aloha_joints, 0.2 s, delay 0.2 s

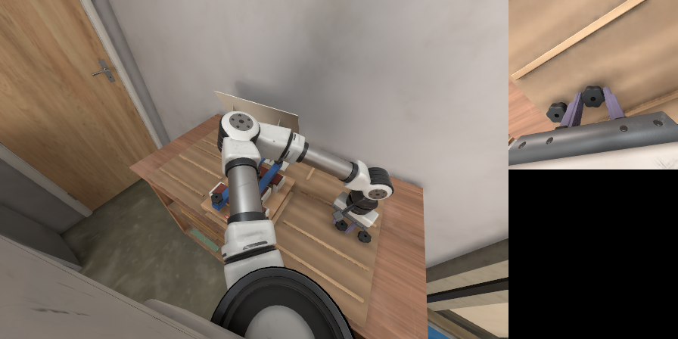R joints -34 104 101 124 84 73 -58, 598 -176 34, -1 0 -100, 50 87 0, 37. Torso joints 618. Base. Camera 246 26 590, 66 22 -72, 32 -95 0
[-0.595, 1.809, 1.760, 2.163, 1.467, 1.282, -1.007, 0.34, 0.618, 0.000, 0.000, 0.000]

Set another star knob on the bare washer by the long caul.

[-0.655, 1.878, 1.662, 2.193, 1.370, 1.322, -1.089, 0.25, 0.618, 0.000, 0.000, 0.000]
